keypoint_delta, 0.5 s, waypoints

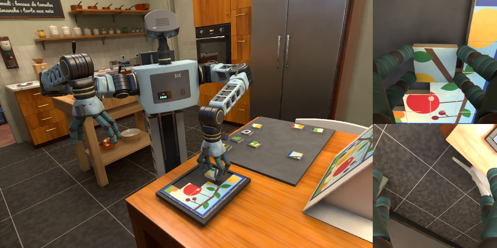R -308 266 625, 0 100 1, 100 0 -7, 112, tips 19 -66 131, 19 66 131, -19 66 131, -19 -66 131. L 62 467 693, 0 100 0, 72 0 -69, 45, tips 19 31 130, 19 -30 131, -19 -31 131, -19 30 131. Base. Camera 526, -3 36 93, 100 9 0

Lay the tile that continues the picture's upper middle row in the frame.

R500500500i500500500m500500500r500500500 L501526498484501512507500492t500495500i500510498m500510498r500490498 B499500500
